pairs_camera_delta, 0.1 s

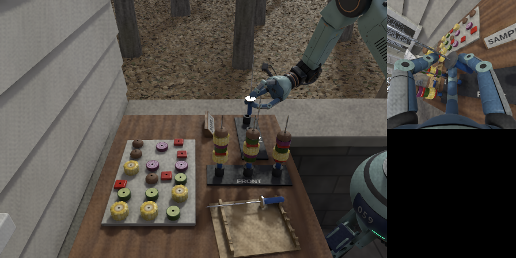R 206 -92 1011, -84 49 -25, 15 65 75, 28, tips 0 -36 146, 23 9 151, -3 4 145. Base. Camera 656, -1 -82 -57

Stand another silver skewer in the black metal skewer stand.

position x=+3 y=+22 z=+21 rotation rx=+0.3 ry=-0.7 rz=+1.2 grip=-15 thumb thumb_x=+0 thumb_y=+0 thumb_z=+0 index index_x=-18 index_y=-6 index_z=-7 middle middle_x=+15 middle_y=+2 middle_z=-7 | base forward=+0 left=+0 turn_left=+0.0
